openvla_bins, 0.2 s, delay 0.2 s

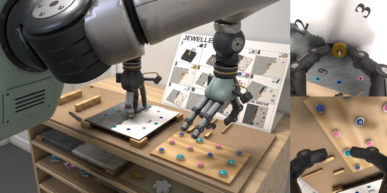R 204 82 808, 0 93 37, -88 18 -44, 31, tips 0 -25 129, 23 102 129, 0 24 131, -23 102 129. L -41 50 1000, 1 93 36, -21 35 -91, 23, tips 0 22 145, 23 -78 145, 0 -19 146, -23 -78 145. Base. Camera 465, -1 -93 -36

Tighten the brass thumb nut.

128 128 128 128 128 128 63 128 128 128 128 128 128 128 128 128 128 128 128 128 128 128 127 47 96 61 128 128 128 128 126 127 128 128 128 128 126 127 128 128 128
